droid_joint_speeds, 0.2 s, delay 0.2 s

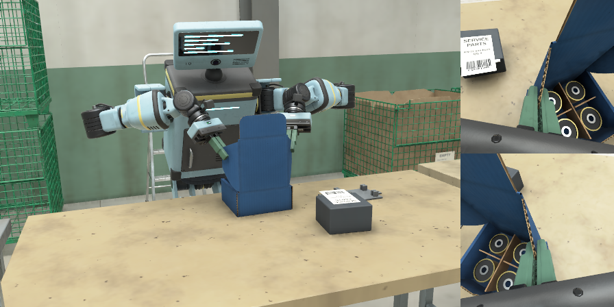R joints 117 43 -78 109 -115 62 38, 612 -114 183, 62 38 -68, 53 -85 1, 2. L joints 124 41 -86 106 -113 57 39, 617 95 185, 61 -40 -68, -56 -83 -2, 2. Torso joints 384. Base. Camera 1850 -494 501, -93 30 -24, 31 95 -3

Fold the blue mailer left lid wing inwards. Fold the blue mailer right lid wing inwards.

[-0.01, -0.26, -0.07, 0.20, -0.61, 0.62, 1.00, 1.00, -0.01, -0.29, -0.06, 0.20, -0.66, 0.67, 1.08, 1.00, -0.003, 0.000, 0.000, 0.00]
